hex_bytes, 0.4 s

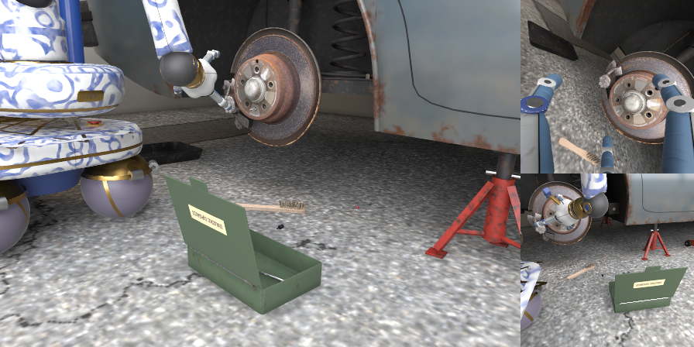R -136 55 1098, 10 17 98, 97 -25 -6, 141, tips 0 -79 147, 68 39 147, -68 39 147. Camera 423, 1 26 97, 100 -2 0

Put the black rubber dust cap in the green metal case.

5128DA7BF7694C87FC3B18008698027687B08048987B0804
